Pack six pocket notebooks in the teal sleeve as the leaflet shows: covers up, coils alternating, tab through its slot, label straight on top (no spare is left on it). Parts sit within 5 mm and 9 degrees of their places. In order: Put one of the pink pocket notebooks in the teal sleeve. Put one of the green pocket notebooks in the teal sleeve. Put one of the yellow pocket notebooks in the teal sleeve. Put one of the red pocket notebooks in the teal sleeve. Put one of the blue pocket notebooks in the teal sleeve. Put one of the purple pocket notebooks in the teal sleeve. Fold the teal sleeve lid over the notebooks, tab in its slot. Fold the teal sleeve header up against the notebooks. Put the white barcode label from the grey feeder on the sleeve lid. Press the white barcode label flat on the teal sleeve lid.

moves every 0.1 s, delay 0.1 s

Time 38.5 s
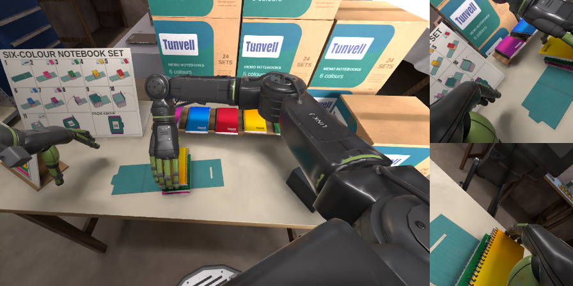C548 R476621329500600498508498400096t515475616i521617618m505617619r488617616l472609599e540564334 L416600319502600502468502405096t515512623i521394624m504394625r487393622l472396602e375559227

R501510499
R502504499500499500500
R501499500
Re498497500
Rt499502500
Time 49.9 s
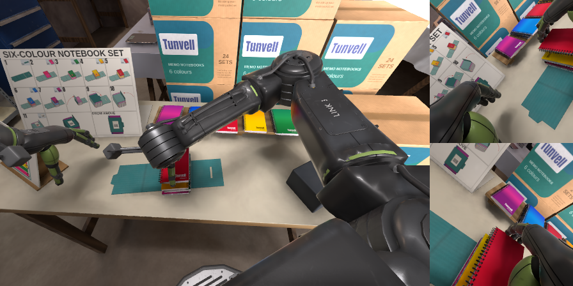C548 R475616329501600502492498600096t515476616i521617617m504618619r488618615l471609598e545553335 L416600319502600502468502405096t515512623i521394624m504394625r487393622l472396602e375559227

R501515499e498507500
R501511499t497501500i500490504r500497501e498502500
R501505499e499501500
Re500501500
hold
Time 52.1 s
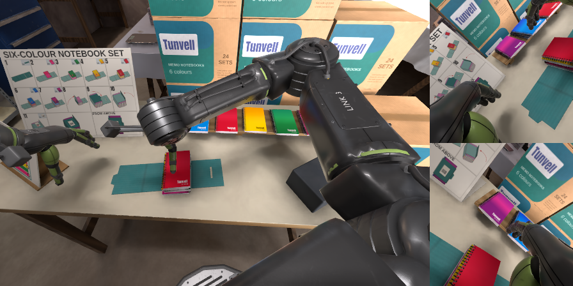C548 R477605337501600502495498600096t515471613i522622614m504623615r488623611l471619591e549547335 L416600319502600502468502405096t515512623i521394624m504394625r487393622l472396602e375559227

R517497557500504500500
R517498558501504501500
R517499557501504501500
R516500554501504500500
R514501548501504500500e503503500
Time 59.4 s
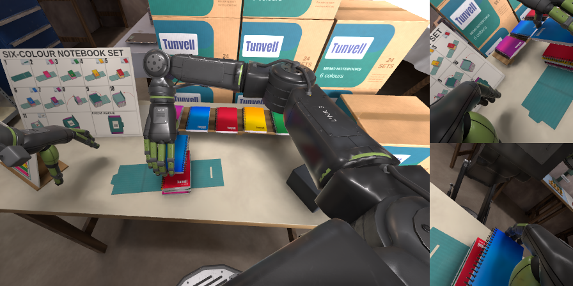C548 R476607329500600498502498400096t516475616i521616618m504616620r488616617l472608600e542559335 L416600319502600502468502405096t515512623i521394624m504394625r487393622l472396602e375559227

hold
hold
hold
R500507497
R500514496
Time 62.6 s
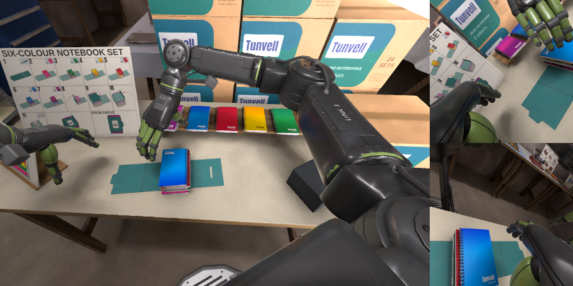C548 R473603339500600498443499418096t515471613i521622613m505623614r488623611l472615594e552557335 L416599319502600502468502405096t515512623i521394624m504394625r487393622l472396602e375558227

R496498518500534501500l499503497
R496499518500533500500
R496498518500534500500l500503497
R496499517500534500500l500503497
R496499517501534501500l499503497
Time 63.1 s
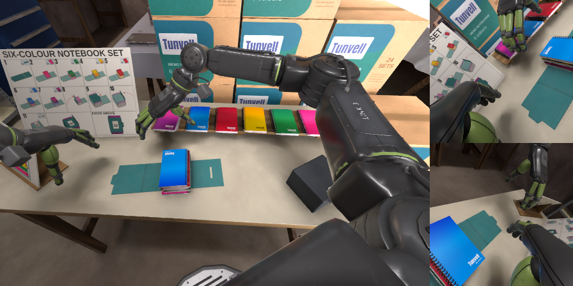C548 R470604349500600499405499470096t515471613i521622613m505623614r488623611l472616593e562555334 L416600319502600502468502405096t515512623i521394624m504394625r487393622l472396602e375559227

R496499517500534501500l499503497e505484499
R496499517500533500500e501482499
R495499517500533500500
R495499517500534500500
R495499517500534500500
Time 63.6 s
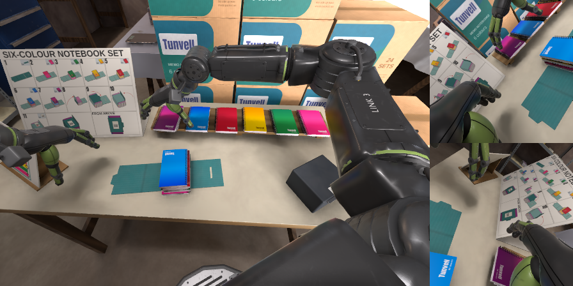C548 R468604360499600501406499533096t515471613i521622613m505623614r488623611l471618592e564547334 L416600319502600502468502405096t515512623i521394624m504394625r487393622l472396602e375559227

R496500517500534500500
R496500518500534500500
R495499519500535500500e474492501
R495499519500535500500e471492500
R495499519500534500500
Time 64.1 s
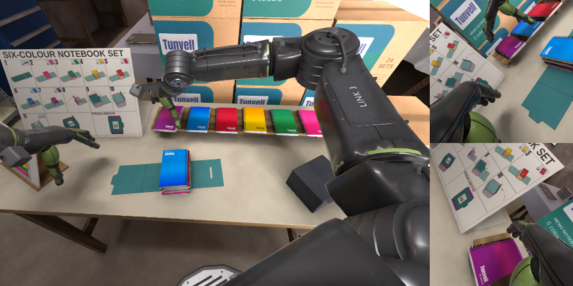C548 R465604370500600502445498583096t515471613i521622613m505623614r488623611l471618592e555543334 L416600319501600502468502405096t515512623i521394624m504394625r487393622l472396602e375559227

R496501519500534499500
R496500518499533499500
R496501516500531500500
R498507511500523500500
R499512504500514499500e479506496
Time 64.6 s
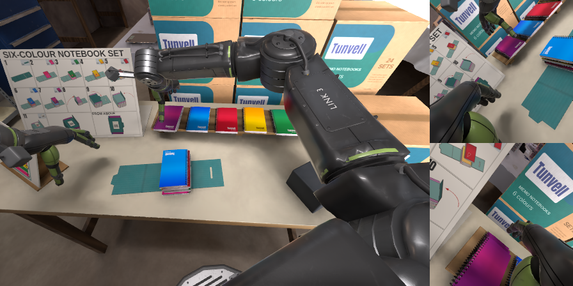C548 R462604380500600502502498600096t515471613i521622613m505623614r488623611l471618592e537543333 L416600318502600502468502405096t515512623i521394624m504394625r487393622l472396602e375559227

R501509501500507499500
hold
hold
hold
hold
R500510500500500501500t500498498i500503498m499503498r500502498l499503496
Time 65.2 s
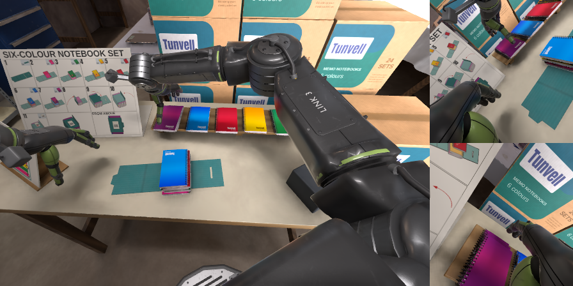C548 R462608381502600502511498599096t515471613i521622613m505623614r488623611l471618592e532545332 L416600318502600502468502405096t515512623i521394624m504394625r487393622l472396602e375559227

R500521500
R500524500
R501519500
R501511499
hold
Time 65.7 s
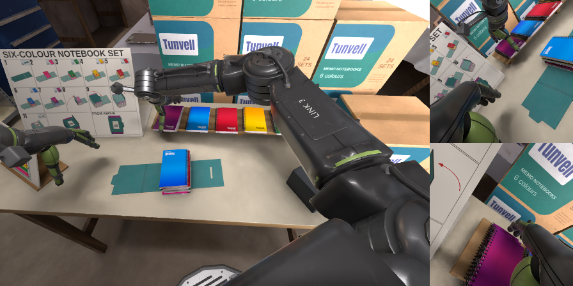C548 R462618381501600501511498599096t515468611i521625611m504625613r488625609l471618591e531550332 L416600318502600502468502405096t515512623i521394624m504394625r487393622l472396602e375559227

hold
hold
Rt500507506i500489509m500488509r500489508l501489509
Rt500512508
Ri500486509m500487508r500489508l500495504
Rt500505503i500496502m500499500r500498502l499500500
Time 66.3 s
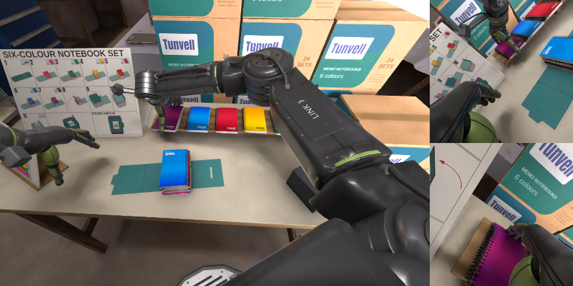C548 R462618381501600502511498599096t515473615i521618618m504618619r488617615l473608600e531551332 L416600318502600502468502405096t515512623i521394624m504394625r487393622l472396602e375559227

Rt500502500i500495502m500499499
Rt500507503i499493502m500499499r500498501
Rt500509503m500497500r500498501
Ri500492503r500497501
Rt499506502i500491504m501495501
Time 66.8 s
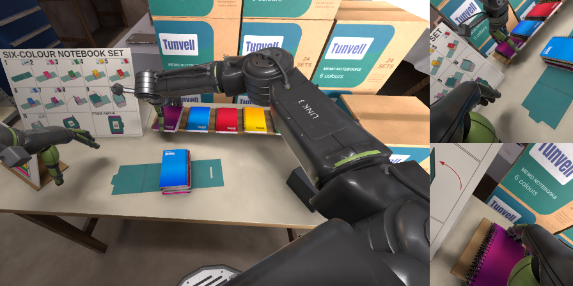C548 R462618381501600502511498599096t516475617i521617618m504617619r488617616l472606601e531551332 L416600319502600502468502405096t515512623i521394624m504394625r487393622l472396602e375559227

Rt497505501i500489504
R502493500t496504501
R502482499
R503471494e504483500
R505465484501498500500e511477500
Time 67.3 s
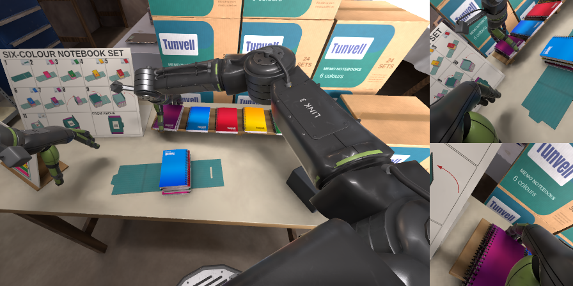C548 R462615381501600501511499599096t516477617i521618617m504618619r488618616l472606601e531549332 L416600318502600502468502405096t515512623i521394624m504394625r487393622l472396602e375559227

R509470469501496500500e518478501
R513484453500495500500e522485502
R516494444499495500500t495504501i500488505m500494502e520488501
R517499441499494500500
R517500441499494499500
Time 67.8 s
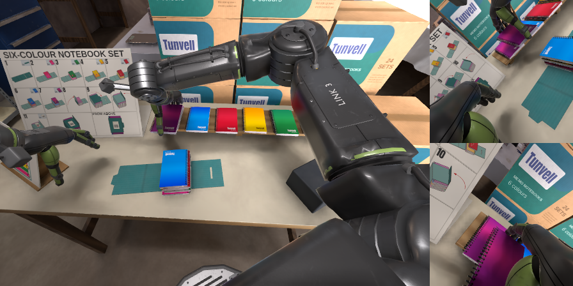C548 R466603362500600503504497600096t516477617i521618617m504618619r488618616l472606601e541539333 L416600318502600502468502405096t515512623i521394624m504394625r487393622l472396602e375559227

R516499440499494499500e505494499
R515503445499495499500e501495499
R513509453499496500500e497501500
R509514468499497500500
R505518484499498499500t498504501r501497501
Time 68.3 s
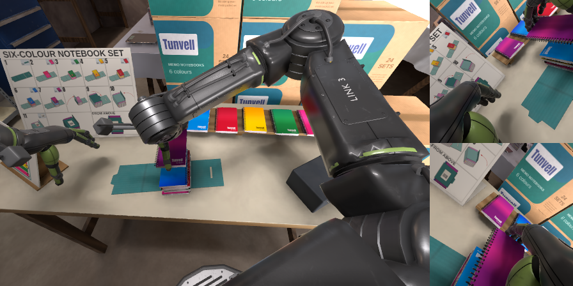C548 R474605333500600503494497600096t514476617i521617618m504618619r488618616l472606601e544536333 L416600319502600502468502405096t515512623i521394624m504394625r487393622l472396602e375559227

R502515494
R501506499
R501501500
hold
hold
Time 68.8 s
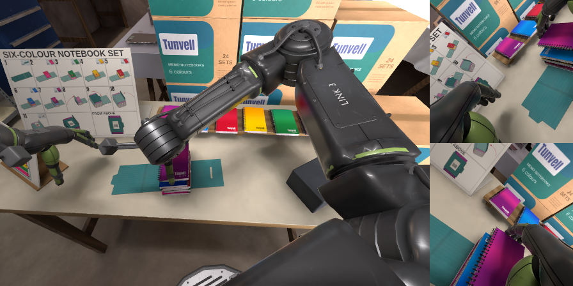C548 R475611328501600502493498600096t515476617i522617618m504618619r488618616l472606601e542540333 L416600319502600502468502405096t515512623i521394624m504394625r487393622l472396602e375559227

hold
R500507501500500501500
R500514502499500501500
R501515502
R501512501
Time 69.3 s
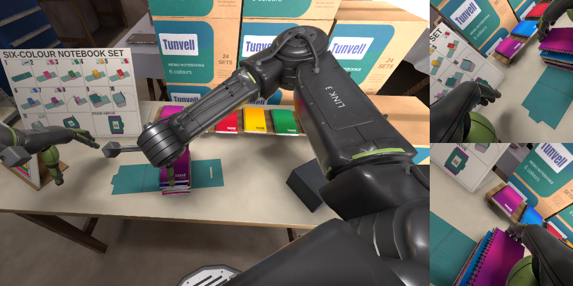C548 R474615329500600501493499600096t515476617i522617618m504618619r488618616l472606601e542542334 L416600319502600502468502405096t515512623i521394624m504394625r487393622l472396602e375559227

R501506499t498503501m500493502r500497501
R501501499
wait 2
Rt499502501i500495502m500497501r500499500
Rt500501500i500501500m500501500r500501500l500501500
Rt500498498i500502498m500502498r500502498l500502498
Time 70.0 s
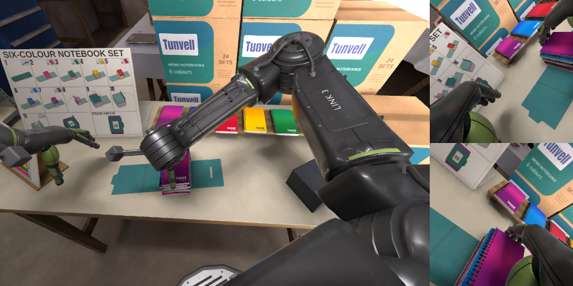C548 R474618329500600501492499600096t515475617i522617618m504617619r488617616l472607601e542544334 L416600319502600502468502405096t515512623i521394624m504394625r487393622l472396602e375559227

Rt504496497i500504497m500504497r500504497l500504497
Rt499495496i500505495m500505495r500506495l500510492
Ri500504497m500504497r500504497l500510492
Rt498499499i500501499m500501499l499508493
hold
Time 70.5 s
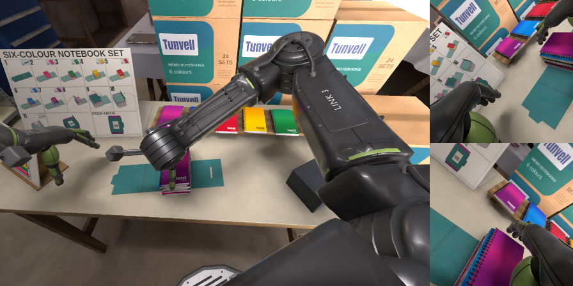C548 R474618329500600501492499600096t515470613i522623613m504623615r488624611l472616593e542544334 L416600319502600502468502405096t515512623i521394624m504394625r487393622l472396602e375559227

R501493499i499499500l500501499
R501480499t500501500r499500500e502486498
R503469501501496500500e511479498
R506464503501490500500e523478498
R509471507500482500500e535484498
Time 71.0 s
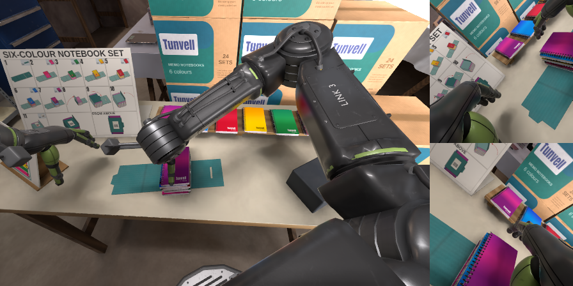C548 R475611330500600501490499600096t515471613i521622613m504623615r487624611l471619590e544539333 L416600319502600502468502405096t515512623i521394624m504394625r487393622l472396602e375559227

R513483511500474500500e547493498
R515493513500470501500e552502496
R516496514500468501500e554506493
R516496514501468500500e549506490
R515496513501468500500e544507489
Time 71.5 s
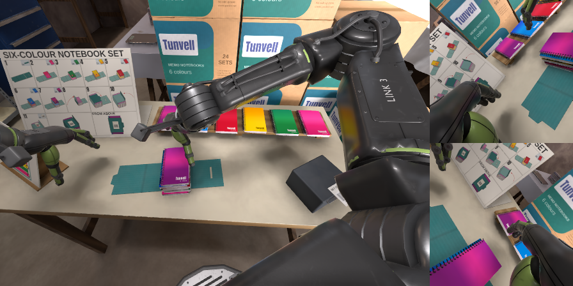C548 R481602336500600501446499584096t515471613i521622613m504623615r487624611l471619590e568536331 L416600319502600502468502405096t515512623i521394624m504394625r487393622l472396602e375559227

R515496512501469501500e536507488
R514496513501470501500e528505489
R512496511501475501500e520503491
R508497508500482501500
R505498504500489500500
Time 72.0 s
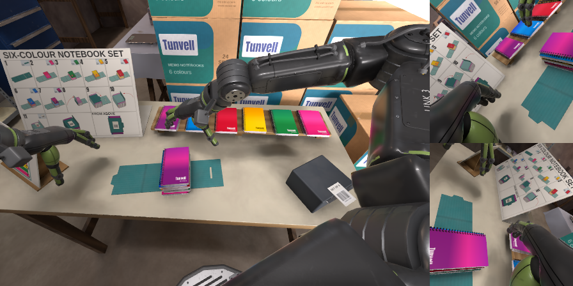C548 R488601342499600501409499542096t515471613i521622613m504623615r487624611l471619590e586539325 L416600319502600502468502405096t515512623i521394624m504394625r487393622l472396602e374559227

hold
hold
hold
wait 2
R500500499
hold
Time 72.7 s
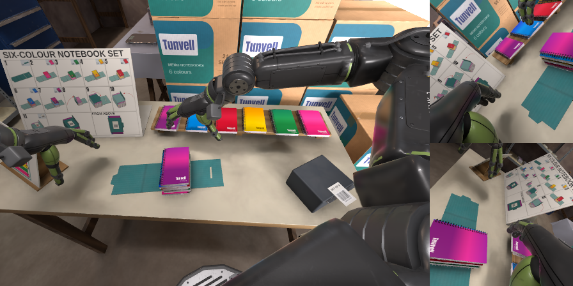C548 R490601344499600501406499533096t515471613i521622613m504623615r487624611l471619590e587540324 L416600319502600502468502405096t515512623i521394624m504394625r487393622l472396602e374559227

R501500499
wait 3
R500499499 Li499500500m500507500r500502500
Li497500500m500533494r500520501l501508504
Li495500500m501555473r501552487l503537506
Lm502549457r502561457l507560486
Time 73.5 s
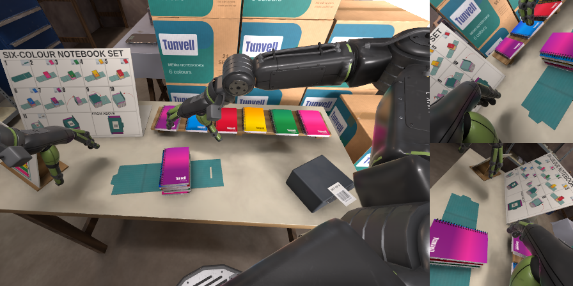C548 R490601344499600501406499533096t515471613i521622613m504623615r487624611l471619590e587540324 L416600319502600502468502405096t515512623i520394624m504408625r487400622l472398603e375559227

Li497500500m502525462r502539448l506551460
Lr502511463l507523456
Lm500502493r501501489l501504476
Lm500500495r500500498l500500492
Lr500500498
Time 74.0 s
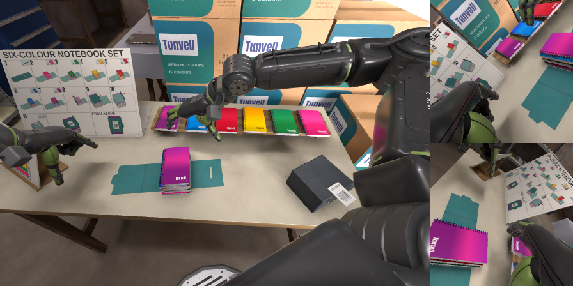C548 R490601344499600501406499533096t515471613i521622613m504623615r487624611l471619590e587540325 L416600319502600502468502405071t515512623i515395624m506457578r490460569l479462564e375559227

Rt500501502i499498503m500493502r500498501 Lr500499497l500500498
Rt500506505i497493506m500463502r500476506l500493506 Lr500500498l500500498
Rt501511508i496487509m501433483r501436496l503462516 Ll500500498
Rt498514507i496486507m502437464r502426469l506429499
Rt501510505m502464461r502450452l507433466
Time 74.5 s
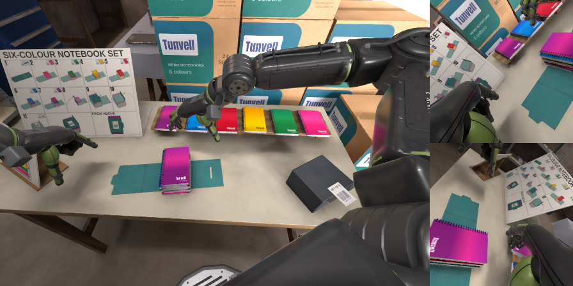C548 R490601344499600501406499533096t515477618i518616619m504580614r487590617l472605601e587540324 L416600319502600502468502405072t515512623i515395624m506456574r490460566l479462561e375559227

Rt500506503r502482465l505464456 Ll500499499
Rr501497486l502493472
Rm500499497l500500491
R501499498500499500500t500506501i499494500r500500496l500500497 L501500499500502500500t500495501i500509501
R507500493500494500500t500512501i499488500l500500498 L503504500500507500500t500488502i500516500
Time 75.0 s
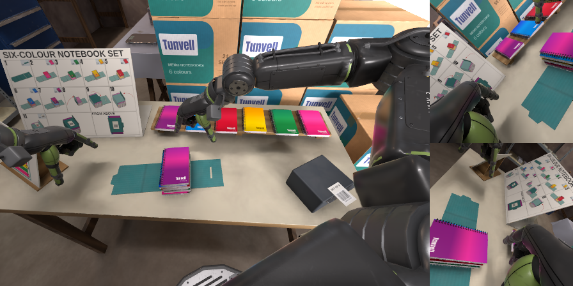C548 R490601344499600501406499533070t515488623i515602625m506544575r490540570l479539561e587540325 L416600319502600502468502405072t515512623i515395624m506456574r490460566l479461560e375559227

R513502486500488500500t500513501i500489499 L505509502500513500500t500486501i500515496
R521504479500482499500t500511497i500489490 L507515503500521501500t500489498i500514486
R526507475500477499500t500511491i501488483 L509520503500528501500t500491492i501512484
R523517478500479499500t501513483i501490485 L510522504500531501500t500488484i501510489
R516529484500485499500i501497493 L510523505500532501500t501490485i501503496
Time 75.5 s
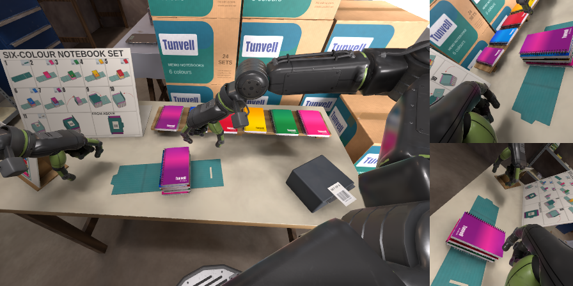C548 R498603335500600500400500507040t515507621i515581615m506544574r490540566l478539559e595544320 L418607320501600501440502420040t515494622i515421612m506456574r490460566l479461560e376563232

R508538491500492500500t500505492i501497498e500511501 L510523505500533500500t500492491i500500499
R502540497t500503497 L509523504500532500500t500496499i501505499m500500499r500500499l500500499
R500533499t500501500i500498499 L509522504500531501500t500498499i500501500m500501500r500499500l501500500
R500523499t500505499i500494499m500500498r500500498l500501499 L509520503500529501500t500499499i500502500
R500511499t500502499i500499500m500500499r500500499l501500500 L507514502500522501500t501494497i501506498m500500497r500500498l500500498e515504524
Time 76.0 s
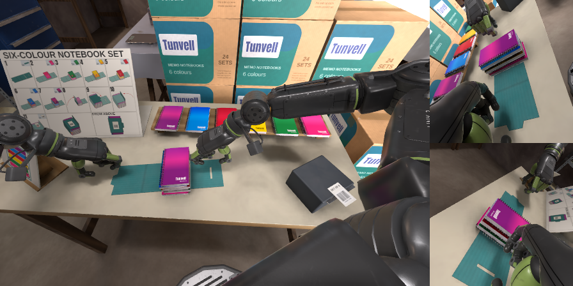C548 R502622331500600500400500493027t516517607i517575607m506544574r490540566l478539559e596551320 L424620323501600500405501469025t516482608i517427607m506456574r490460566l479461559e384571246

Rm500500501r500500501 L504509501500515501500t500499499i500499500m500499500r500501500l500501500
Rt500499500m500500501r500500501l500500501 L501503500500508500500m500500501l500500501
L500501499500502500500r500500501l500500501
hold
L500499499
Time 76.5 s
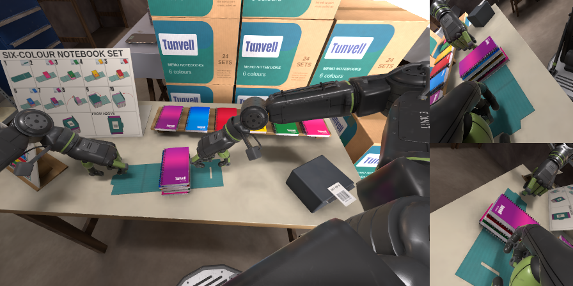C548 R502625331500600500400500493025t516519606i517574607m506544574r490540566l478539560e595552321 L426624324501600500400501493024t516480606i516426607m506457574r490460566l479461560e389573253

hold
hold
hold
R499498499
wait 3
Li503505503
Li504508498
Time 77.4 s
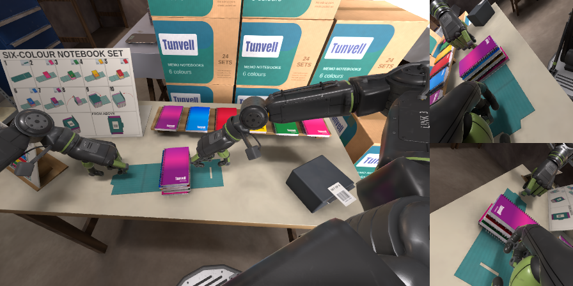C548 R502625331500600500400500493025t516519606i517574607m506544574r490540566l478539560e595552321 L426624324500600500400500493024t516480606i517426608m506457574r490460566l479461560e389573253

Li503510496
Li502510496
Li502509495
Li501508495
Li500508494
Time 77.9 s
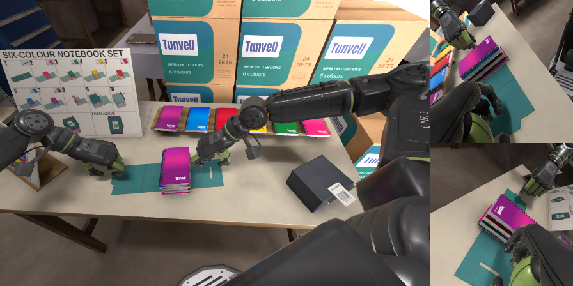C548 R502625331500600500400500493025t516519606i517574607m506544574r490540566l478539560e595552321 L426624324500600500400500493016t516480606i522441602m506457574r490460566l479461560e389573253

Li500507494
Li500507493
Li499506493
Li499506493
Li499505493
